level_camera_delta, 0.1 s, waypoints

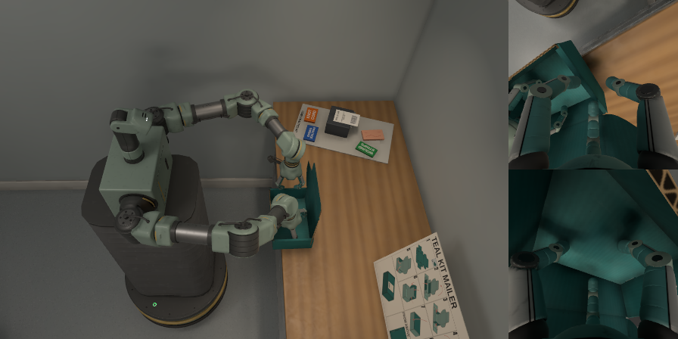R 160 1481 751, 21 96 17, -14 -14 98, 80, tips 0 -48 147, 42 24 147, -42 24 147. L 144 1406 903, 0 100 0, -4 0 100, 45, tips 0 30 147, 27 -15 146, -27 -15 146. Base. Camera 2356, 0 82 57, 100 0 0

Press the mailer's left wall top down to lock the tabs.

R499508497500501499503t500495500i502497501m500501499 L501510502500500500501t500500500i501499500m500500500 B500500500
